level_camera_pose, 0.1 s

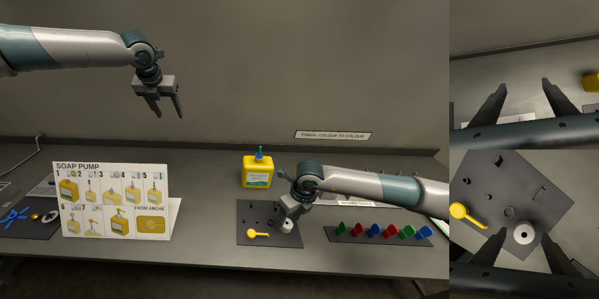R 244 623 333, 0 100 0, 90 0 44, 74. L -215 304 600, 2 91 42, 100 0 -5, 75. Base. Camera 682, 0 63 78, 100 0 0
R561656333500600500590500544074 L446576400502591542600500495075 B500500500

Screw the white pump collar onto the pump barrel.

R561661333500600500590500544074
